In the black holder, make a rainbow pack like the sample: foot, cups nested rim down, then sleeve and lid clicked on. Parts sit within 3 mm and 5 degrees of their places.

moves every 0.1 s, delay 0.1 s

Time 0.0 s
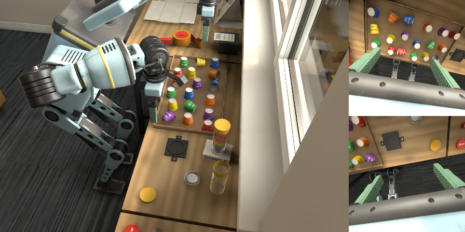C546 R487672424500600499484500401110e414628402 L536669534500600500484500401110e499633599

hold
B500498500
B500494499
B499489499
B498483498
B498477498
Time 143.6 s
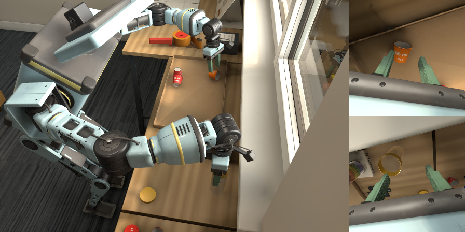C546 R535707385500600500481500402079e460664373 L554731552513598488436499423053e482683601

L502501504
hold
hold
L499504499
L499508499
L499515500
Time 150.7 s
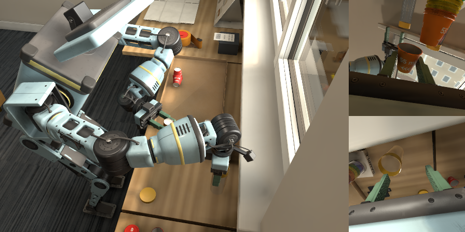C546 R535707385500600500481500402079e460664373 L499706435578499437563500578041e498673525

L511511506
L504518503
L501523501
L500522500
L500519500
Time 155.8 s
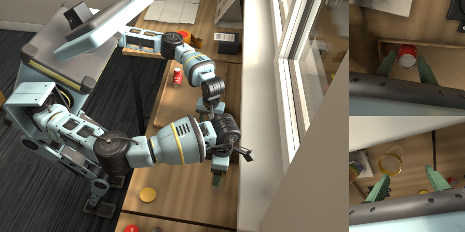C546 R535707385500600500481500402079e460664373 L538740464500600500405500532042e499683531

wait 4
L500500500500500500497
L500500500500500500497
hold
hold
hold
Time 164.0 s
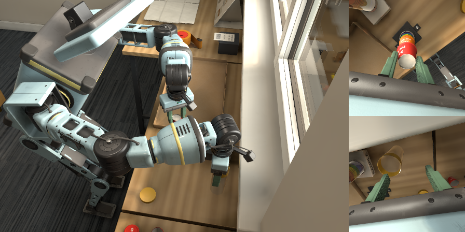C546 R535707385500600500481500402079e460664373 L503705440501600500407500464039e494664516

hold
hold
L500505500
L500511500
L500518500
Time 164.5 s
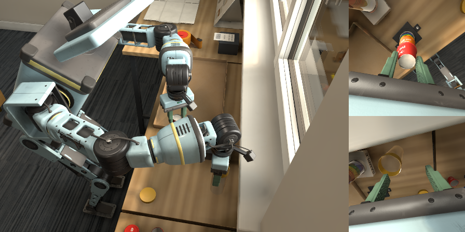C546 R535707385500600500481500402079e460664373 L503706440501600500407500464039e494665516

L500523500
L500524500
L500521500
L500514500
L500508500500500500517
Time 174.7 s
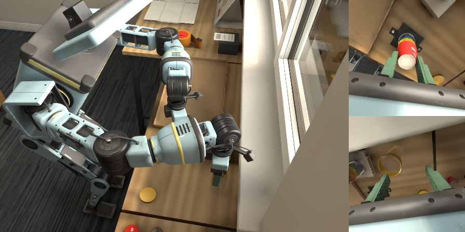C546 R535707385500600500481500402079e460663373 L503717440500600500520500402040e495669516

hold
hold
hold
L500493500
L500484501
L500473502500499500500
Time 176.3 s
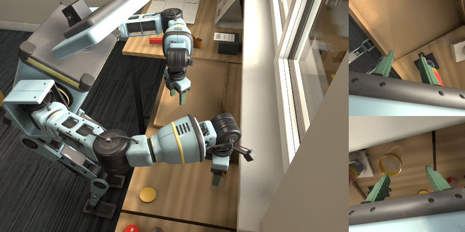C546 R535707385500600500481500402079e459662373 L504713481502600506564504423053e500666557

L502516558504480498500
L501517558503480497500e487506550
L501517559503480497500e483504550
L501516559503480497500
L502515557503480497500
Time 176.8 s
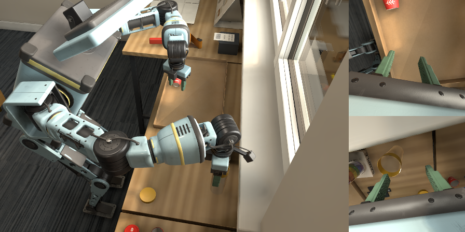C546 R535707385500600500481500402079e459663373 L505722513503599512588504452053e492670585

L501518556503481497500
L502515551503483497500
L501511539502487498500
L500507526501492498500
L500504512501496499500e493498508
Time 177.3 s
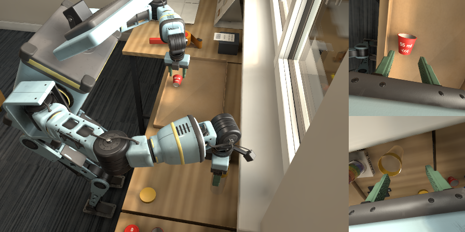C546 R535707385500600500481500402079e460663373 L506730537503599517598501479053e481674601

hold
hold
L500500500
hold
L500504500
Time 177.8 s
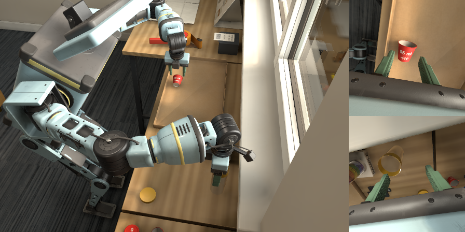C546 R535707385500600500481500402079e460663373 L506731540503598518599500483053e479674604

L500508500
L500515500
L500520500
L499523500
L499522500500501500500
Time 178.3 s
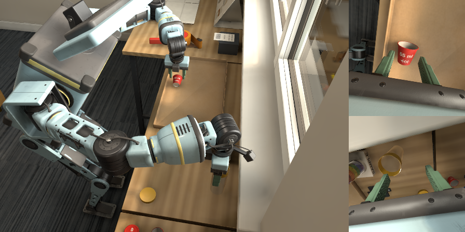C546 R535707385500600500481500402079e460663373 L506738540503598518599500483053e480677603

L500517500
L500511500
L500505500
hold
hold
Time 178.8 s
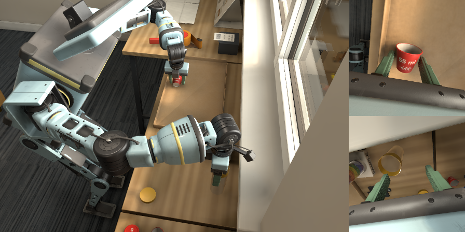C546 R535707385500600500481500402079e460663373 L506744540503598518598500482053e480680603

L500500500500500500491
hold
hold
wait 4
L500500500500500500497
hold
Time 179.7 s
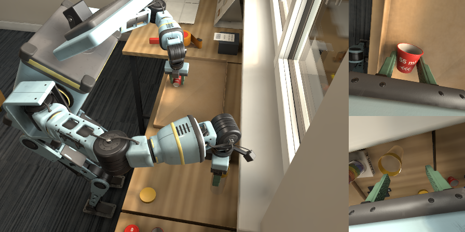C546 R535707385500600500481500402079e460663373 L506744540503598518598500482044e480680603

hold
hold
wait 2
L499493498499500501500
L498486493496501503500
L496479478490503508500
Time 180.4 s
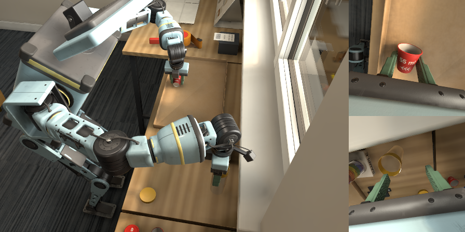C546 R535707385500600500481500402079e460663373 L506742539502599517598501482041e480679603

L493475462483505513500e507491493
L491474447476508518500
L488474437470509521500
L487475432466509522500
L488474431464509521500
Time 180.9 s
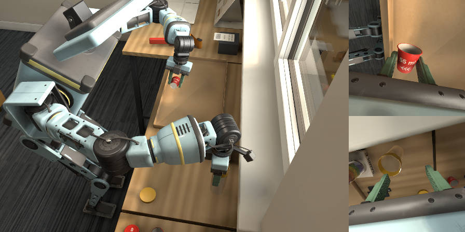C546 R535707385500600500481500402079e460663373 L501729514473594479592519465042e485680596

L488473432463508519500
L489472432463506518500e511529474
L489471433462505517500
L490470434462503516500
L491472438463501515500
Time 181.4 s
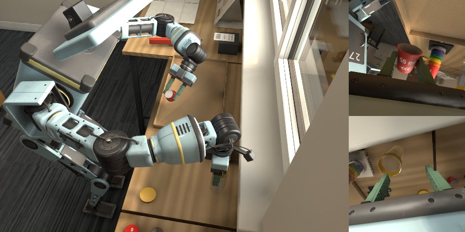C546 R535707385500600500481500402079e460663373 L495715482444554438580517443041e490692585

L493473443465500513500
L495479457473499510500
L496486472482499507500e492532473
L498494487491499503500e493520485
L499499496497499501500
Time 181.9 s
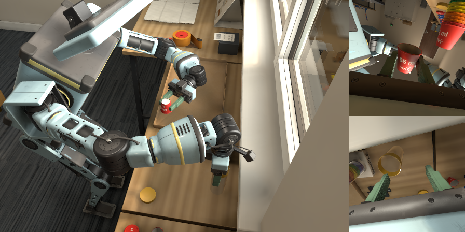C546 R535707385500600500481500402079e460663373 L492702456437503423577501437041e489713566

hold
hold
L503501494
L507501488
L512501479
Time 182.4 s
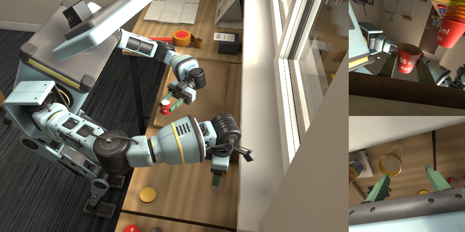C546 R535707385500600500481500402079e459663373 L493702454437500422578500437041e489715562

L516501472
L517502469
L516504471
L512508480500500500500
L507511488
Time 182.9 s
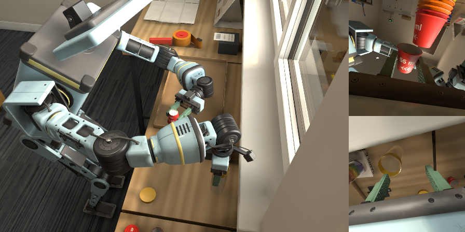C546 R535707385500600500481500402079e460663373 L500704440437500422578500437041e492713545

L503517495
L501522499
L500523500
L499520500
L499514500e499503500
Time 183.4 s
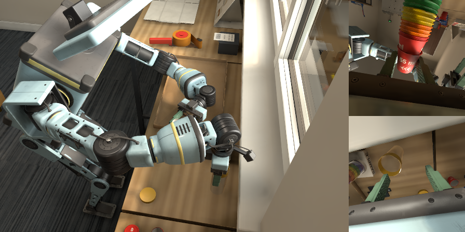C546 R535707385500600500481500402079e460663373 L502714438437500422578500437041e490717542

L500508500500500500515
L501504501
hold
hold
hold
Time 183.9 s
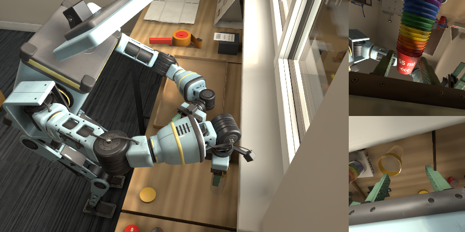C546 R535707385500600500481500402079e460663373 L502717438437500422578500437057e490717542

hold
R505502507 L500493500
R510504515 L500485500
R513505519 L501475501500499500500
R512505517 L501468504501498500500
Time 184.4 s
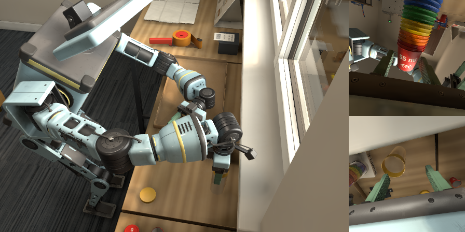C546 R538708389500600500481500402079e463664378 L502713438437500422578500437057e491715543

R507503510 L503472513502494499500
L505483524504489498534
L508497537505484497500e495496561
L510506546506480497500
L510511549507479497500
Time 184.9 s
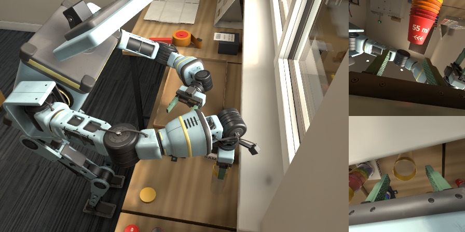C546 R540709392500600500481500402079e465664380 L505704450454507412589501454088e490712568

L509510546507480497500
L507508535505485498500
L505505523503490499500
L502503511
hold
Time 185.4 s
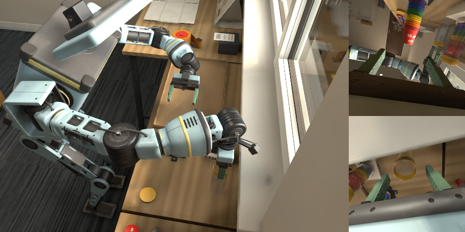C546 R540709392500600500481500402079e465664380 L509708469481517403598500481091e482708590

L500500500500500500500
hold
hold
R501505501
R501511502
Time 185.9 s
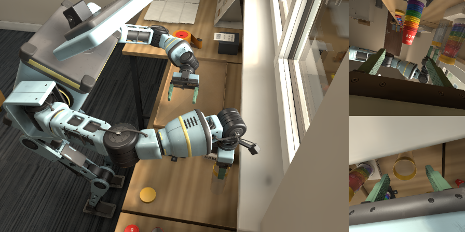C546 R540709392500600500481500402079e465664380 L508708469481517403598500481091e482708590

R501520503
R501527503
R501534501
R501535500e499515498
R500531500e498511498
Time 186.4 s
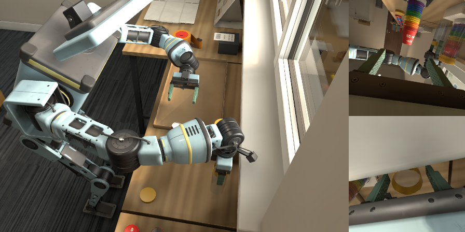C546 R541725393500600500481500402079e465672380 L509708469481517403598500481091e482708590

R499525500
R499517500
R500510500
R500504500
hold
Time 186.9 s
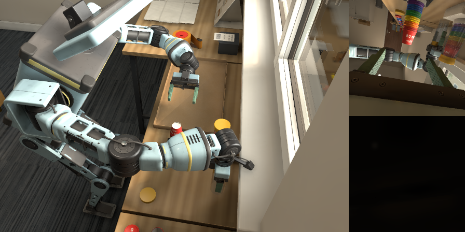C546 R541733393500600500482500402079e465675380 L509708469481517403598500481091e482708590

R500500500499500500473
hold
hold
hold
hold
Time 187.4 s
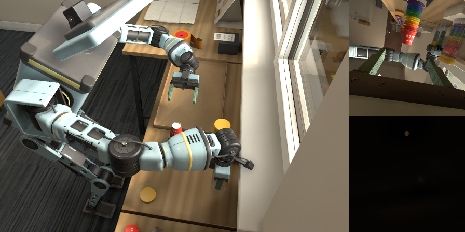C546 R541733393500600499482499402055e465675380 L509708469481517403598500481091e482708590

hold
R498493503
R494484508
R486473517 L500500500
R479466527501500500500
R473460535
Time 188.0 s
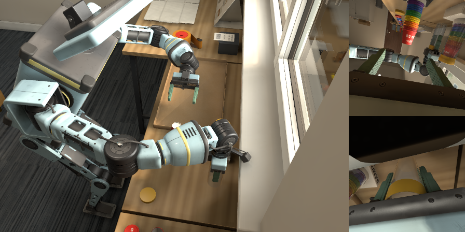C546 R537725398500600499481499402055e463672377 L509708469481517403598500481091e482708590

R469460539e491477491
R467459542
R466459542
R467459542
R467460541
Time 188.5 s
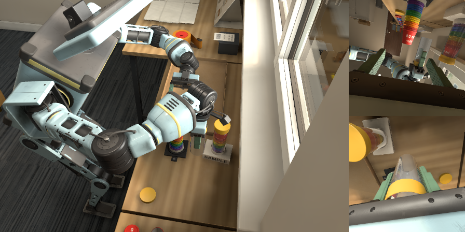C546 R520704419501600499481500402055e459661373 L509708469481517403598500481091e482708590

R468461541
R470467539e503479513
R476483531e503485511
R483499522e502496505
R491511511e502504501
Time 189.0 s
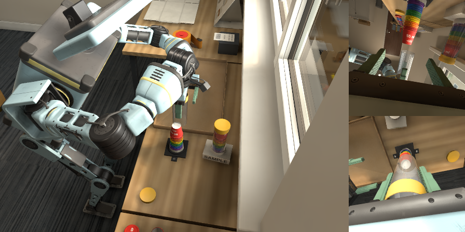C546 R505689439501600499481500402055e460651378 L508708469481517403598500481091e482708590

R497515504e501507498
R500511500e501505499
hold
hold
hold
R500503500500500501500
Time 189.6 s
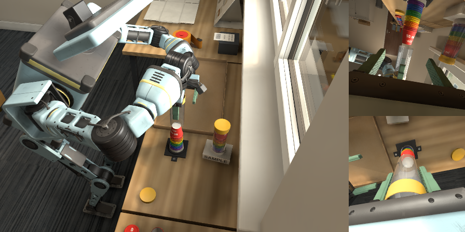C546 R504693440501600500481500402055e460653378 L509708469481517403598500481091e482708590

R499508499
R498515499
R498520499
R499524499499500501500
R500524500
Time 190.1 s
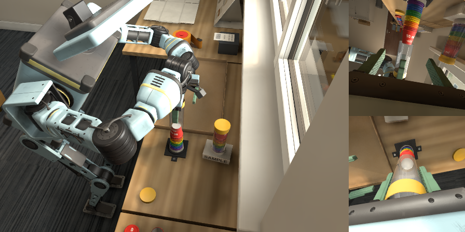C546 R503700440500600500481499402055e461658377 L509708469481517403598500481091e482708590

R500521500
R500516500
R500512500
R500507500
hold
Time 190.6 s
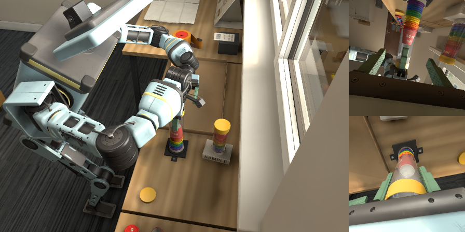C546 R503709440499600499481499402055e461662376 L509708469481517403598500481091e482708590

hold
R500500500
hold
R500501500
R500504500e499498499
R500509500
R500515500
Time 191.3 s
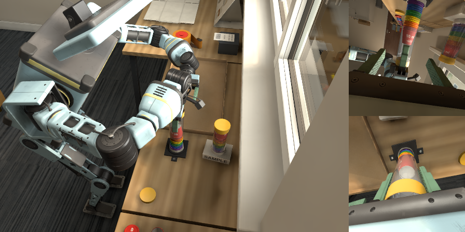C546 R503711440499600499481499402055e461662376 L509708469481517403598500481091e482708590

R500522500
R501524500
R500524500
R500519500
R500515500
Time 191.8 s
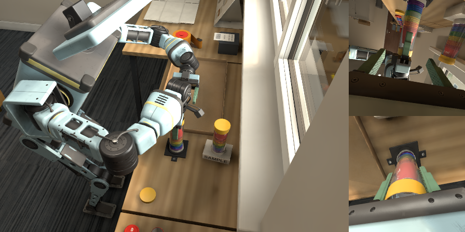C546 R504723440499600499481499402055e462668376 L509708469481517403598500481091e482708590

R500510500
R500505500
hold
R500500500
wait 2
R501499501
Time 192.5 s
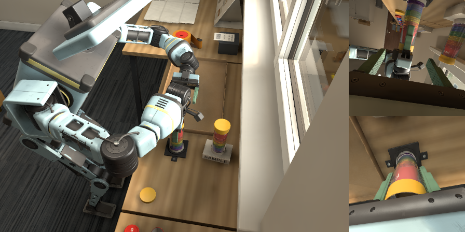C546 R504726440499600499482499402055e462670375 L509708469481517403598500481091e482708590

R501499502
R501499502
hold
R500501500
R500502499
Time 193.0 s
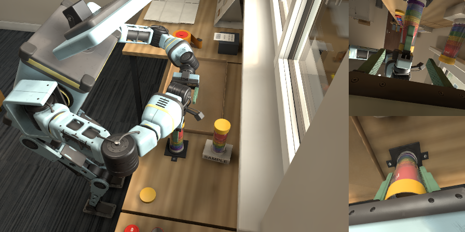C546 R504726440499600499481499402055e462670376 L509708469481517403598500481091e482708590

R500502499
hold
hold
R500501500
R500502500
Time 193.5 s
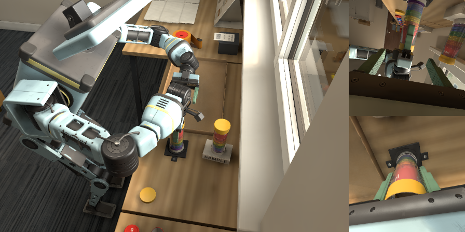C546 R504726440499600499482499402055e462670376 L509708469481517403598500481091e482708590

R500503500
R500503500
R499504500
R499504500
R500504500
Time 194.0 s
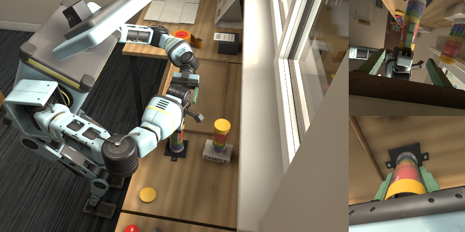C546 R504728440499600499482499402055e462671376 L509708469481517403598500481091e482708590

R500503500
R500502500
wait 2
R500503500
R500506500e500498500
R500510500e501501501
